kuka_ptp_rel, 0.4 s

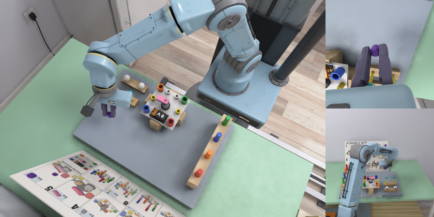R joints 23 25 -20 92 16 66 84, 537 -280 135, 37 12 -92, 35 -94 2, 15. Torso joints 352. Camera 713 26 852, -35 -20 -91, -51 86 1

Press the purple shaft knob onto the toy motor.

PTP_REL {A1 -5.68, A2 -13.15, A3 -1.27, A4 15.03, A5 -2.71, A6 -4.86, A7 5.21}
GRIP(0.0)
